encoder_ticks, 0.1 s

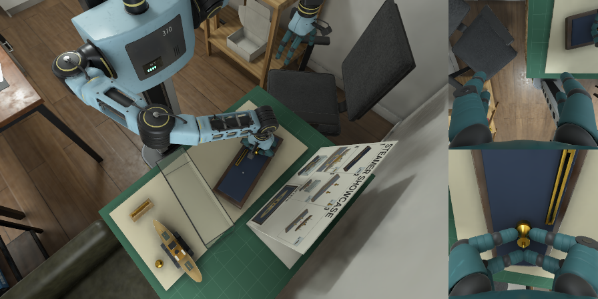R joints 84 -7 -101 56 95 -74 -136, 493 100 858, -3 10 -100, -95 -31 0, 13, tips 18 -14 108, 19 15 107, -19 6 108, -19 -6 108. L joints 148 81 -126 116 106 -105 124, 378 366 1083, 0 0 -100, 0 -100 0, 112, tips 19 66 131, 19 -66 131, -19 -66 131, -19 66 131. Torso joints 683. Base. Camera 702 -278 1687, -32 30 -90, 69 72 0
3005,1969,904,2681,3125,1202,503,13,18,-14,108,19,15,107,-19,6,108,-19,-6,108,3730,2973,610,3363,3257,848,3457,112,19,66,131,19,-66,131,-19,-66,131,-19,66,131,683,0,0,2048

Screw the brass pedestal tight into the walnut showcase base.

3021,1975,879,2700,3107,1240,949,0,18,-11,107,19,11,105,-19,1,105,-19,-1,105,3730,2972,611,3363,3258,848,3458,112,19,66,131,19,-66,131,-19,-66,131,-19,66,131,683,0,0,2048
